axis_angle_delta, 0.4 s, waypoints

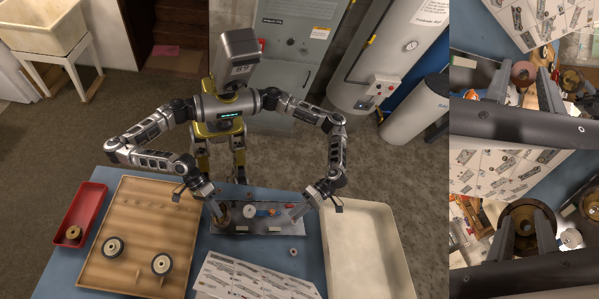R 524 -146 214, 70 39 -60, -48 -36 -80, 26. L 581 136 177, 36 -82 -45, -18 -53 83, 32. Base. Camera 776 -221 1014, -53 17 -83, 23 97 5

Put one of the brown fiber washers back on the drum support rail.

right position: -4.5 -14.1 -2.6; rotation: -0.95 0.25 -0.20 20.1; gripper: 1.6
left position: -0.3 2.5 -3.7; rotation: 1.00 -0.09 -0.02 25.6; gripper: 2.0
base: 0.0 0.0 0.0
